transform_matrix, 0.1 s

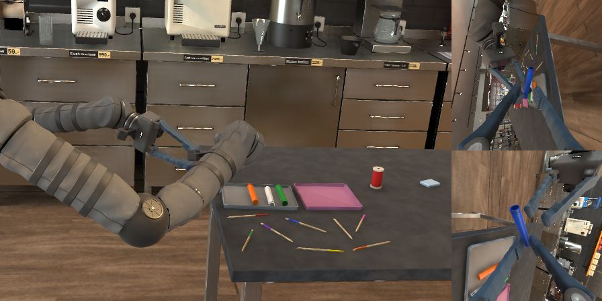R 671 -147 95, 34 77 -53, -2 57 82, 14. L 616 -104 107, 42 -86 -28, -8 27 -96, 29. Camera -271 -1370 699, 58 74 -35, 80 -60 7
right matrix: -0.939 -0.025 0.344 0.671 0.269 0.573 0.775 -0.147 -0.216 0.819 -0.531 0.095; gripper: 0.014
left matrix: -0.905 -0.079 0.418 0.616 -0.423 0.272 -0.864 -0.104 -0.045 -0.959 -0.280 0.107; gripper: 0.029

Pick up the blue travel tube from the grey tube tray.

right matrix: -0.890 0.067 0.451 0.665 0.434 0.425 0.794 -0.148 -0.139 0.903 -0.408 0.094; gripper: 0.000
